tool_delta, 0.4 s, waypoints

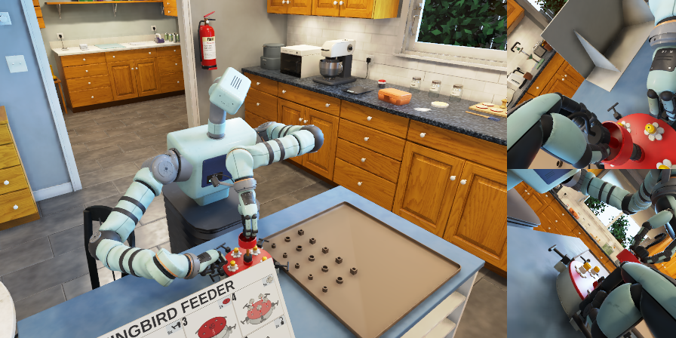R -106 710 761, 33 91 27, 70 -42 58, 0, tips 18 37 68, 15 40 105, 5 37 63. L -21 599 798, 0 100 0, -36 0 93, 18, tips 14 -23 104, 20 -55 106, 5 -52 105. Base. Camera 752, 0 45 89, 100 1 0

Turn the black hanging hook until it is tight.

R500499500500500500500t501500500i499501500m500500500 L501500501500500581485t500489497i499508498m500505498 B500500500
